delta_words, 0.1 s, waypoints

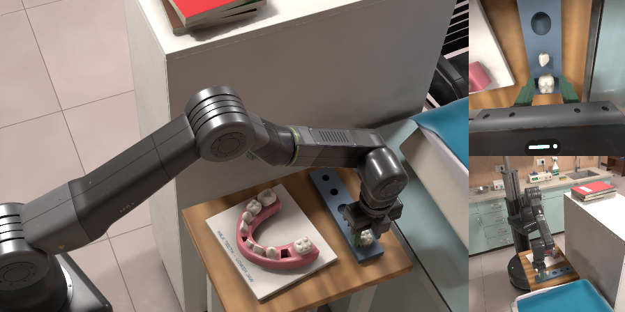R 302 1422 877, 0 100 0, 92 0 38, 43. Base. Camera 1462, 1 79 61, 100 -2 0

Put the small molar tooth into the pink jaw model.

R up 1 tipaway 0 close 40 B500499500
